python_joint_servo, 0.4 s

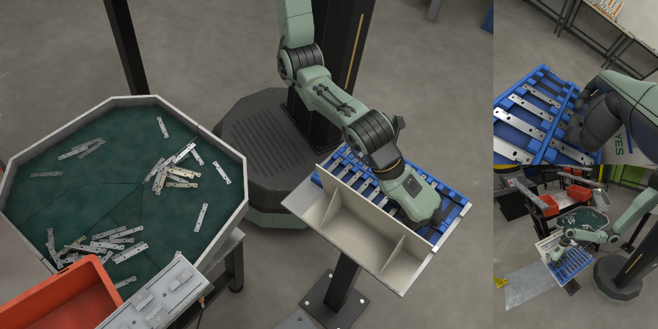R joints -82 24 91 21 -81 -23, 71 629 88, -10 1 -100, -34 94 4, 7, tips 24 37 128, 24 72 131, 8 54 77, -14 52 69. Torso joints 452. Base. Camera 620 923 1010, -26 -52 -81, -89 45 -1
arm.servo_j([-1.430, 0.412, 1.590, 0.373, -1.415, -0.408])
arm.gripper.move(0.007)
arm.move_thumb(0.024, 0.037, 0.128)
arm.move_index(0.024, 0.072, 0.131)
arm.move_middle(0.008, 0.054, 0.077)
arm.move_ring(-0.014, 0.052, 0.069)
torso.move(0.452)
base.move(0.000, 0.000, 0.000)

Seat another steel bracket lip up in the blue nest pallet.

arm.servo_j([-1.427, 0.411, 1.613, 0.373, -1.436, -0.402])
arm.gripper.move(0.004)
arm.move_thumb(0.022, 0.039, 0.129)
arm.move_index(0.024, 0.074, 0.131)
arm.move_middle(0.008, 0.052, 0.090)
arm.move_ring(-0.014, 0.048, 0.080)
